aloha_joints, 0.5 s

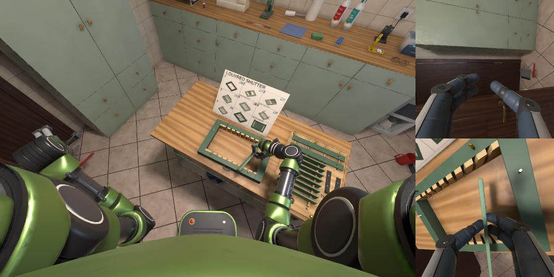R joints 25 -7 100 58 -76 103, 482 -263 102, 23 25 -94, -66 -68 -34, 0, tips 0 -8 144, 12 9 146, -12 9 146. L joints 50 0 141 0 -105 -4, 391 589 422, 64 72 -26, -20 -17 -96, 20, tips 0 19 146, 12 -18 147, -12 -18 147. Torso joints 762. Base. Camera 98 2 931, 49 1 -87, 2 -100 0
[0.881, -0.004, 2.454, -0.005, -1.838, -0.065, 0.16, 0.000, 0.019, 0.146, 0.012, -0.018, 0.147, -0.012, -0.018, 0.147, 0.445, -0.119, 1.745, 1.006, -1.326, 1.792, 0.00, 0.000, -0.008, 0.144, 0.012, 0.009, 0.146, -0.012, 0.009, 0.146, 0.762, 0.000, 0.000, 0.000]

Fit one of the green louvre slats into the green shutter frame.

[0.884, -0.005, 2.455, -0.003, -1.838, -0.066, 0.16, 0.000, 0.019, 0.146, 0.012, -0.018, 0.147, -0.012, -0.018, 0.147, 0.163, 0.145, 1.361, 1.229, -1.231, 1.635, 0.00, 0.000, 0.019, 0.127, 0.012, -0.014, 0.133, -0.012, -0.014, 0.133, 0.763, 0.000, 0.000, 0.000]
